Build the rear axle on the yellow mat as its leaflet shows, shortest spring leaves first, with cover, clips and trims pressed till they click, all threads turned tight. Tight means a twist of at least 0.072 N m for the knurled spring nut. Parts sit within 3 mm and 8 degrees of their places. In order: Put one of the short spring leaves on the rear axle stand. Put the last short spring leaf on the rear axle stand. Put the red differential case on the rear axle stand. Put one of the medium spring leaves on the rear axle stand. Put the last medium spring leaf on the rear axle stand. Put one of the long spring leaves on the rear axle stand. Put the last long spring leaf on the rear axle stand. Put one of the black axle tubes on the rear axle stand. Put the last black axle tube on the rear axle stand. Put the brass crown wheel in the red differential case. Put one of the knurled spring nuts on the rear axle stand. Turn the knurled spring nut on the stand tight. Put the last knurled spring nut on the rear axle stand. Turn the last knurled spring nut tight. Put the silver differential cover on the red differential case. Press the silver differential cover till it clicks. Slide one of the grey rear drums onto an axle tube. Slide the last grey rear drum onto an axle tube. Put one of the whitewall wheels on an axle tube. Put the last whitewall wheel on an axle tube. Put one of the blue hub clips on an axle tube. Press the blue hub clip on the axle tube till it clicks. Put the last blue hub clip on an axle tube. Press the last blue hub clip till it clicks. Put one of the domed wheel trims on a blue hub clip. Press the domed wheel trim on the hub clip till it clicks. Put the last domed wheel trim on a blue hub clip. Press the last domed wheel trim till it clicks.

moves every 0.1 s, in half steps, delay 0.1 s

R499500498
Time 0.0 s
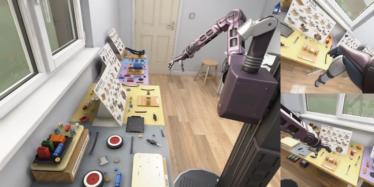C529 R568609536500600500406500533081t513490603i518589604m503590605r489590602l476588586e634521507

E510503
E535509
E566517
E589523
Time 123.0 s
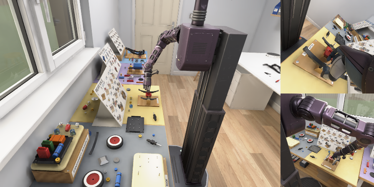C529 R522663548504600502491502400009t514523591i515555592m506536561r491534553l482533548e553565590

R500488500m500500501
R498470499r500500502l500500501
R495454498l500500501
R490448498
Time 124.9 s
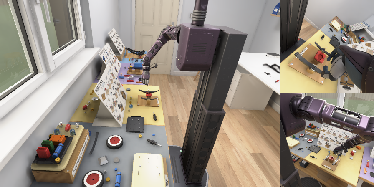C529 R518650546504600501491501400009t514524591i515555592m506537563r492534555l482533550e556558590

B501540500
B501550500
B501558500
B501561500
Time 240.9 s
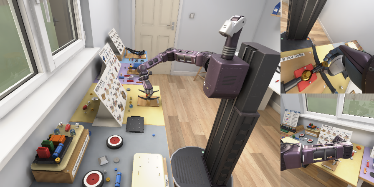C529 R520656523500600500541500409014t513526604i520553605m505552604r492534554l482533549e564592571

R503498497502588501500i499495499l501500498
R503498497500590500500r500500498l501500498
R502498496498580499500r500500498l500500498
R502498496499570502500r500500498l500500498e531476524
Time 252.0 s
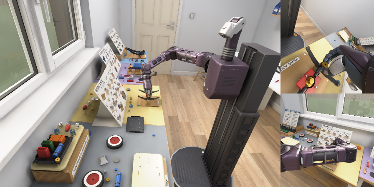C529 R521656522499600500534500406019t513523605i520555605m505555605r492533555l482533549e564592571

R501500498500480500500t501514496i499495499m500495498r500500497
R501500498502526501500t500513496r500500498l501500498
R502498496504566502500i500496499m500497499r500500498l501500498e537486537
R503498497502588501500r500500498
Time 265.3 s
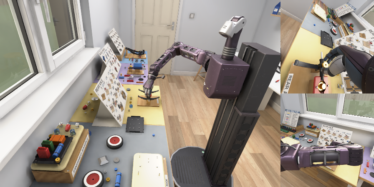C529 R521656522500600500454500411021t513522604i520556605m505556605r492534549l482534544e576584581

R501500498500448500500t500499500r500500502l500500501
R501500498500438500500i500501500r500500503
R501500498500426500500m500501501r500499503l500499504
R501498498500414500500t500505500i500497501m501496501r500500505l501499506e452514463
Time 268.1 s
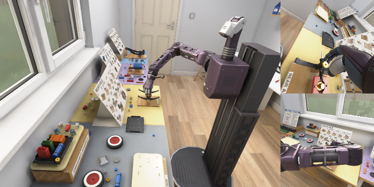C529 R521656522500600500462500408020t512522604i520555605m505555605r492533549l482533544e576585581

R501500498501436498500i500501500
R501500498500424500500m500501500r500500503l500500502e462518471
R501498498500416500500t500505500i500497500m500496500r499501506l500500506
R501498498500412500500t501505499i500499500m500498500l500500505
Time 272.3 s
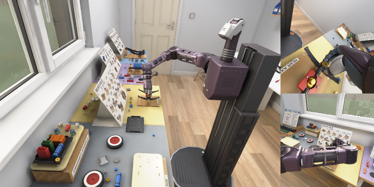C529 R520656523500600501494501400014t513526604i519552605m505552604r492534552l483533547e572590578

R502498496499570502500r500500498l500500498e529474523
R502498496497558501500
R502498496498544499500t502513496r500500498l500500498
R502498496500526500500
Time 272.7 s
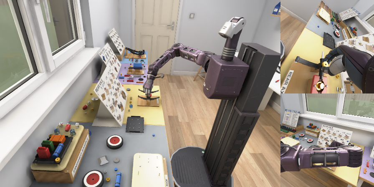C529 R521656523500600500452500412014t512526604i519552605m506552604r492534550l483533545e577585581

hold
Rr499501499l500501499
hold
Rt502510497i500497499r500501499
Rt501503499i500499499m500499499r501500500
R501498498500500500500t500499500i500501500m500501500r501499501l500499500
R501498498500498500500t500497500i500503500m500503500
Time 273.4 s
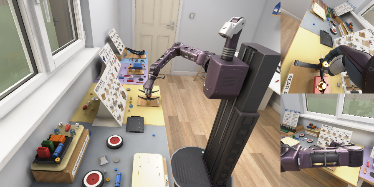C529 R521656522500600500449500414015t512525604i520552605m506552604r492535548l482534543e577585582

R501500498502492501500t500497500i500504500m500504500
R501500498502478501500m500503500
R501500498500464500500r500500501l501500501
R500500500501450498500t501500500i500501501r499500502l500501503
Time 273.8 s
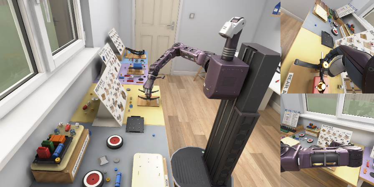C529 R521656522500600500458500409022t511521604i519556605m506556604r492534549l482533543e576587581

R500500500501438498500t501500500i500501501m500501501r499501504l500500503
R501500498500424500500r499500503l500499503e460518471
R501500498500414500500t501505500i500495500m500496501r500500505l500500504
R501498498500410500500r500500503
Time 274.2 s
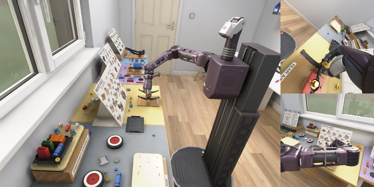C529 R521656523500600500505500400023t512522604i520557606m506557605r492534553l482532547e569591575

R501498498500416500500t500501500i500498500m500499500e450508453
R502498496502448501500t500505499i500498499m500498499
R499498497502488501500t500510497i500496498m499496498r500500498l500500498
R501498498502536501500t501514496i499494498m499494498l501500498
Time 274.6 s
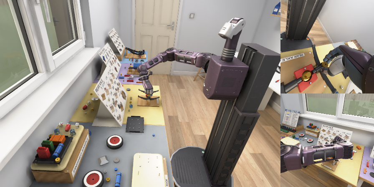C529 R520656522500600500550500413016t513524605i520552605m506553605r492534555l482533550e562592569

R503500499502572501500i499494498r500500497
R503498499500588500500i499493498l501501498e556482549
R503498497499590502500r500500498
R502498496499580502500r500500498l500500498
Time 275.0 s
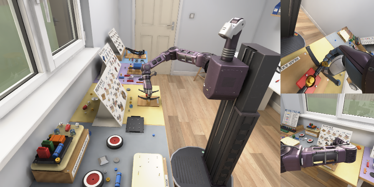C529 R520656523500600501502501400013t512526604i520552605m505552605r492534552l483534547e572589578

R502498496499570502500t502513496r500500498l500500498
R502498496500558500500
R502498496500544500500r500500498l500500498e512478507
R502498496497524501500
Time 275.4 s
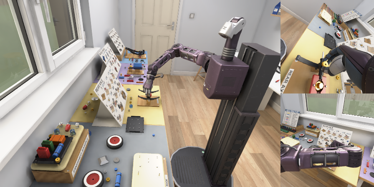C529 R521656523500600501455501411013t512526604i520551605m505551605r492534550l482534545e577585581

R502498496499508502500
R502498496500502500500m500496498r500501498l500501499
hold
Rt502510497i499496499m500497498r500501499
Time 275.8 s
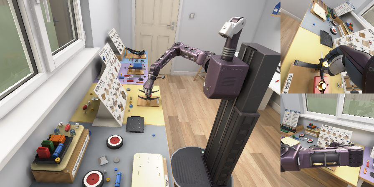C529 R521656523500600500449500414013t512525604i520551605m505551605r492534548l482534543e577584582

R501498498t501503500i500499500m500499500r500500501l500499500
R501498498501500498500t500499500i500501500m500501500
R501500498501498498500t500497500i500503500m500503500r500499501
R501500498500494500500t500497500i500503500m500504500
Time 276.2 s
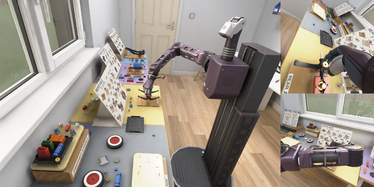C529 R520656522501600500449500414017t512523605i520552605m505553605r492534549l482534543e577585581

R501500498500480500500i500503500
R501498498502464501500l500500501
R503500499502448501500t501500500i500502500m500501500r500500503
R501500498500436500500i500502500m500501500l501499504
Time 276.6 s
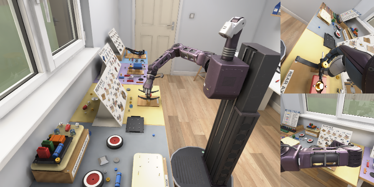C529 R521656523500600501471501404022t512521605i520555605m505556605r492534549l482534544e575588580

R501500498499424497500r500499503e462518471
R501500498501416498500t500505500i500496500m501496500r500500505l501500505
R499498497500410500500i500496500
R501498498500416500500i500496500e447506450
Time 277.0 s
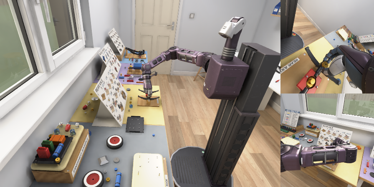C529 R520656523501600500530500405017t513524605i520554605m505554605r492533555l483533549e566592573

R501500498500450500500t500504499i499500500m500500499
R501500498502488501500t501509497i499499499m500498499r500500498l500500499
R503500499502536501500t501513495i499496498m499496498l500500498
R503498499502572501500t501512496r500500497
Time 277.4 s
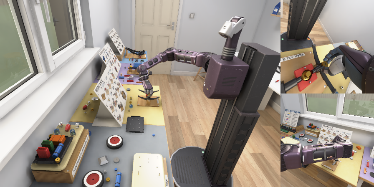C529 R520656523501600500541500409014t513526604i520553605m505553604r492534554l482533549e564591571

R503498497502588501500t501512497i499494499m500495499l500500498e552488547
R503498497500590500500r500500498l500500498
R502498496499582502500r500500498
R502498496499570502500r500500498l501500498
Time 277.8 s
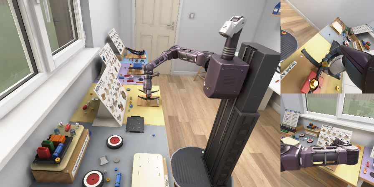C529 R520656523501600501480501402013t511526604i519552605m506552605r492534552l482533546e574589579

R502498496499558502500
R502498496500544500500t503513496i500496498m499496498r500500498l500501498
R502498496500526500500
hold
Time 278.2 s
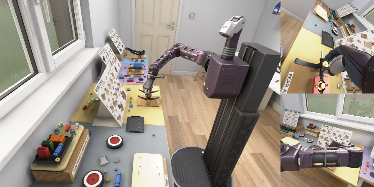C529 R520656523501600500449501414013t511526604i520552604m505552604r492534549l482534544e577586582

Ri499496499r499501498l500501499
hold
Rt502509497i499497499m500497498
R502498496499500502500t501503499i500499499m500499499r500499501
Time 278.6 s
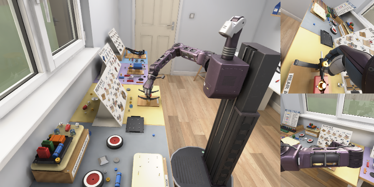C529 R520656523501600500449501414013t511526604i520552605m505552604r491534548l482535543e577586582

Rt500499500i500501500m500501500l500499501
Rt500497500i501503500m500503500
R501498498502492501500i500503500m500503500
R501498498502478501500i500501500r501500500
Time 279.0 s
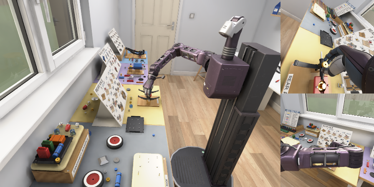C529 R520656522500600500450500413019t511523604i520554604m505554604r492533549l482534544e577586582

R501500498500462500500
R501500498500448500500t501499500i500501501m500502501r500500503l500500501
R501500498500438500500i500502501
R501500498500426500500l501498503
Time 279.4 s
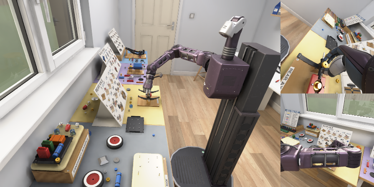C529 R520656523500600500483500401021t512522604i520556605m505556605r492533551l482534545e574590579

R501500498500414500500t501505500i500496500m501496500r500501504l501499505e450514460
R501500498502410501500m501496500
R501498498502418501500t501501500i500499500m501500500
R501498498500448500500t500505499i500499500m500500499
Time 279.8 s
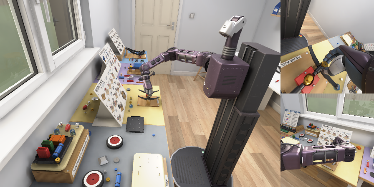C529 R521656523500600500543500410017t513524605i520553605m506553605r492534555l482533550e564593571

R501500498502488501500t500510497i499497499m499498499r500500498l500500498
R501500498502536501500t500513496i499495498m499495498e519492521
R503498499502572501500
R503498497500588500500t501512496i499494498m500496499r499500498l501500498
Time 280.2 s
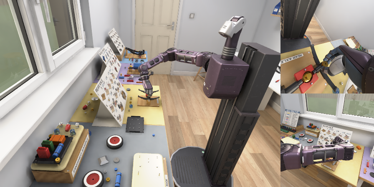C529 R520656523500600500526501403014t512526604i520553605m505552604r492534553l482533548e567592574

R502498496500588500500t502512497r499500498e553480544
R502498496500580500500r500500498l501500498
R502498496499570502500r500500498l500500498
R502498496497558501500r500500498
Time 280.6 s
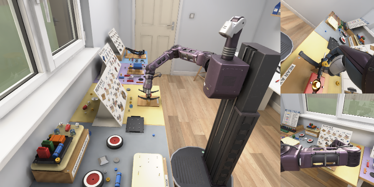C529 R520656523500600501469501405013t512526604i520552605m505552604r492534551l483533546e576588581

R502498496498546499500
R502498496500526500500t503513496r500501498l500501498
hold
hold
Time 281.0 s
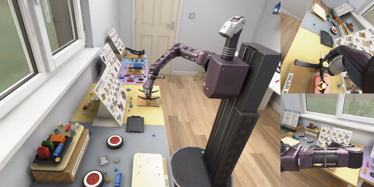C529 R521656523500600500449500414013t512526604i520552605m505552604r492535549l482534544e578586582

hold
Rt502507498i500498499m500498499
Rt499500500i500499500m500499500
Rt500498500i500502500m500502500
R501498498501494498500t500497500i500504500m500504500
R501500498501478498500
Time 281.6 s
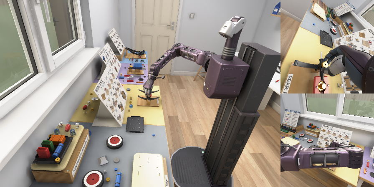C529 R521656522500600500450500413018t511523604i520553605m505554604r492535548l482534543e578586582

R501500498500462500500i500501500m500502500
R501500498500448500500i500501500r500500502l500500501
R501500498500438500500e472516480
R501500498502426501500t501499500m500501500r500499502l500499502
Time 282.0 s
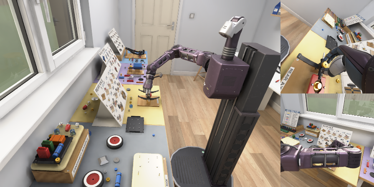C529 R521656522500600500483500401021t512522604i520556605m505556604r492535550l482534544e574590579

R501500498502414501500t501505500i500497501m500497501r500499506l500499506
R501500498500410500500i500497501e447512454
R501498498500416500500i500497500m500496500
R501498498500448500500t500503499i500500499m500500499
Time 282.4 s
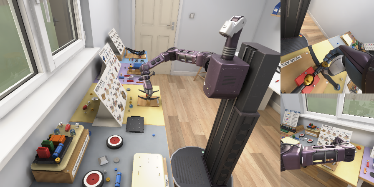C529 R521656523500600500543500410016t513524605i520553605m505553605r492534555l482533550e564592571

R501498498503488499500t500507498i500499499m500499499r500500499l500500499
R501498498502536501500t501512496i499496499m500497498r500500497l501500498
R503498499502572501500t501513496e542490541
R503498497500588500500t501513496i499495498m500496498l501501498
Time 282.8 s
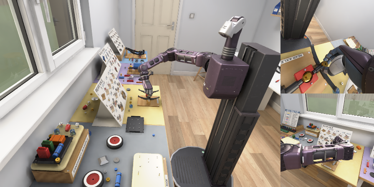C529 R520656523500600501526501403014t513526604i520553605m505552604r492534553l482533548e567592573

R503498497499588502500i499494499m500496499r500500498l501500498
R502498496499580502500r500500498l500500498e546476536
R502498496499570502500r500500498l500500498
R502498496500558500500r500500498l500500498
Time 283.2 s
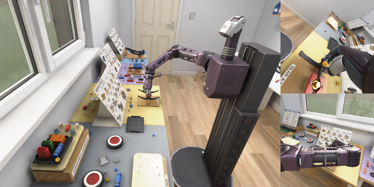C529 R520656523500600501468501405013t512526604i519552605m505552604r492534551l482533546e575587580

R502498496500546500500
R502498496500526500500r500500498l500501498
hold
hold
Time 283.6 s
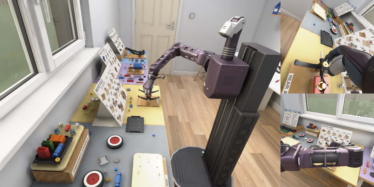C529 R521656523500600500449500414013t512526604i519552605m505552604r492534549l482534544e577585582

Rt504513496i500496498r500501499l500501499
Rt503510498i500497499m500497499
R502498496499500502500t501503500i500499500m500499500
Rt500499500i499501500m500501500r500499501l500499501
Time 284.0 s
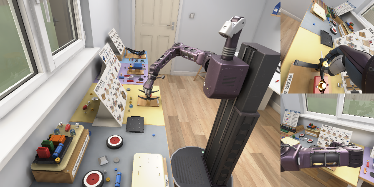C529 R520656523500600500448500414014t512525605i520552605m505552604r492534548l482535543e578585582

R502498496502498501500t500497499i499503500m500504500
R501500498502492501500i500504500
R500500500502478501500
R502500501500462500500
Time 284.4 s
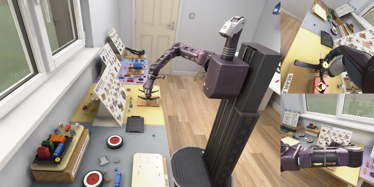C529 R520656522499600500455500411021t512522604i519556605m505556604r492533549l482534544e577586581

R501500498500446500500i500501500r500500502l500500501
R501500498500434500500t500499501i500501500m500501501r500500503l500500503
R501498498500422500500l500499502e460516471
R501498498502412501500t501504501i500495500m500496501r499501505l501499505
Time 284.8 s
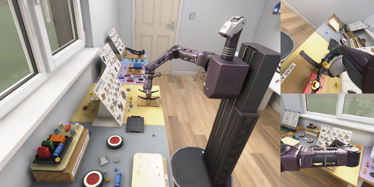C529 R521656523500600500500500400023t512521604i520557605m505557605r492533551l482533546e571590577

R499498497502410501500t501505500
R501500498501414498500t501506500i500495500m500494500e444502447
R501500498501446498500t500501500i500495500m500495500r500500501l500500501
R501500498502482501500t500510497i500496499m500496498e485486485
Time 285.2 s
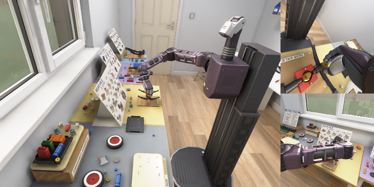C529 R520656522500600499553499415015t513524605i520552606m505551606r491534555l482533550e561591568

Rt501519493i499492497m500493496r500500497l500500498
Rt502527489i498489495m500490494
Rt503525490
Rt503525490i498488495m499489495r500500498l501500498
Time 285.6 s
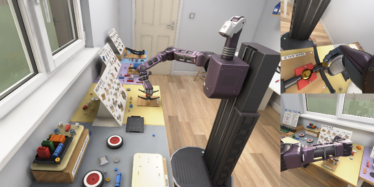C529 R520656523500600500553500415012t512526604i520551605m505551605r491534553l482533548e561590568

Rr500500498
Rr500500498l501501498
R502498496500514500500
R502498496500538500500r500500498l500500498
R503498499500554500500
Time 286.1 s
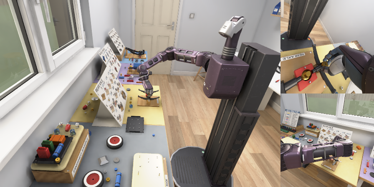C529 R520656523500600500543500410011t512526604i520551605m504550605r492534550l483533546e563590570

R503498499500560500500
R502498496500560500500r500501498l500501499e536486532
R502498496499562502500
R503498497499562502500
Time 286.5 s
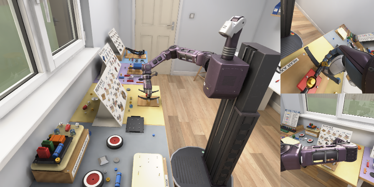C529 R520656523500600500500500400011t512526604i520551605m504550605r492534548l482534544e570588577

R503498497500560500500
R502498496500558500500r500501499l500501499
R501498498500560500500
R503498497500548500500
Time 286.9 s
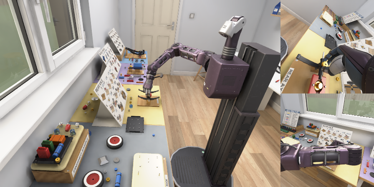C529 R520656523500600500457500410011t512526604i520551605m504550605r492535547l482535543e576584581

R502498496
R502498496500506500500
Rt505525489r500501500
hold
